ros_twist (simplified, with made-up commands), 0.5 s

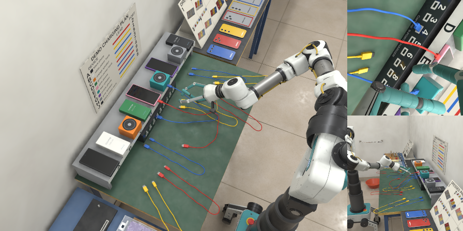R 605 -281 117, 79 10 -60, 60 7 80, 50, tips 0 53 154, 17 10 199, -18 10 199. Base. Camera 223 572 1385, 25 -49 -83, -90 -44 -1

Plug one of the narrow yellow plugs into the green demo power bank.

twist: {linear: {x: -0.082, y: -0.128, z: -0.059}, angular: {x: 0.02, y: -0.11, z: 0.26}}
gripper: {position: 0.050}
thumb: {thumb_x: 0.000, thumb_y: 0.000, thumb_z: 0.000}
index: {index_x: 0.000, index_y: 0.000, index_z: 0.000}
middle: {middle_x: 0.000, middle_y: 0.000, middle_z: 0.000}
cmd_vel: {linear: {x: 0.000, y: 0.000}, angular: {z: 0.000}}
